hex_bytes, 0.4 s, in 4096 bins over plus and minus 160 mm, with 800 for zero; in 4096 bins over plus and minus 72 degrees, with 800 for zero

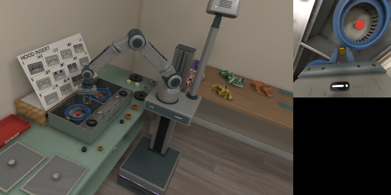R -250 897 1183, 0 100 -1, -96 -1 -28, 24. Base. Camera 1834, 9 56 83, 99 -16 0

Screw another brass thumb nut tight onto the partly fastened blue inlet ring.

80880681080D801D37FFF800800800
